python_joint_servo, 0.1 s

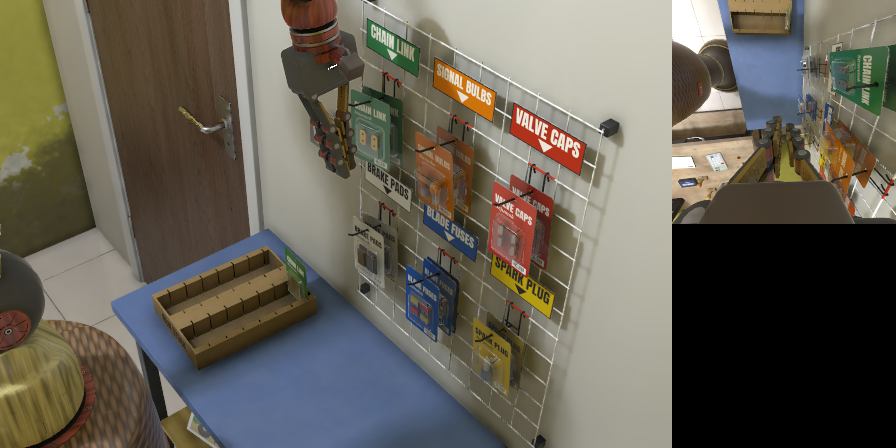R joints -15 -6 23 98 -12 61 -82, 527 85 531, 13 -16 -98, 97 23 9, 7. Torso joints 407. Base. Camera 133 -851 1249, 29 71 -64, 92 -39 -1
arm.servo_j([-0.270, -0.101, 0.400, 1.708, -0.212, 1.060, -1.433])
arm.gripper.move(0.007)
torso.move(0.407)
base.move(0.000, 0.000, 0.000)

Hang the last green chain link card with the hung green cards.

arm.servo_j([-0.340, -0.081, 0.441, 1.736, -0.216, 1.003, -1.345])
arm.gripper.move(0.008)
